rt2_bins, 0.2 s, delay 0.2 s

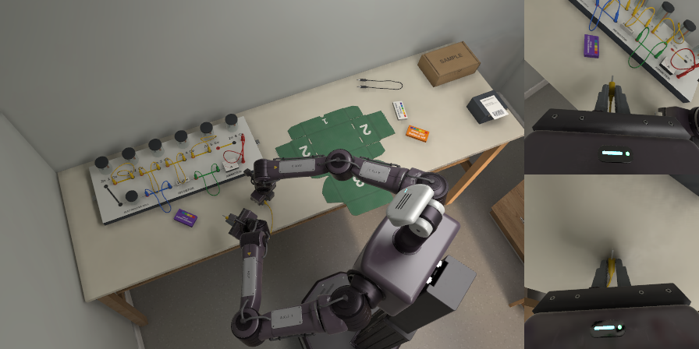R 593 -40 873, 0 0 -100, 0 -100 0, 15. L 613 141 983, 73 -4 -69, 12 -98 18, 11. Base. Camera 120 561 2612, 28 -36 -89, -78 -62 0

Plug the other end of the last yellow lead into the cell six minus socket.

0 127 128 128 128 103 128 221 128 128 128 128 128 128 255 128 128 128
